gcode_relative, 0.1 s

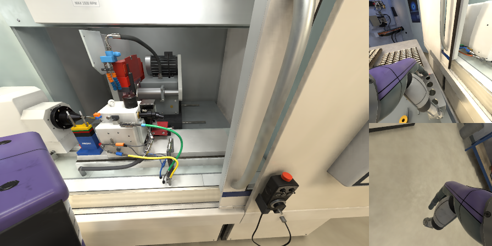R 59 -372 640, -48 4 -88, 68 -62 -39, 13, tips 14 27 125, 15 67 125, 6 43 74, -10 40 66. L -362 629 1072, 35 30 -89, 61 -79 -2, 59, tips 14 3 124, 15 -97 126, 7 -44 63, -10 -42 56. Base. Head 37 31. Camera 76 54 1456, 68 52 -52, 60 -80 0

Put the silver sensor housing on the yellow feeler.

T1 G91 G1 X0.0 Y0.0 Z0.0 A0.0 B0.0 C0.0 S12.8
T2 G91 G1 X18.7 Y8.0 Z11.9 A0.0 B0.0 C0.0 S43.1
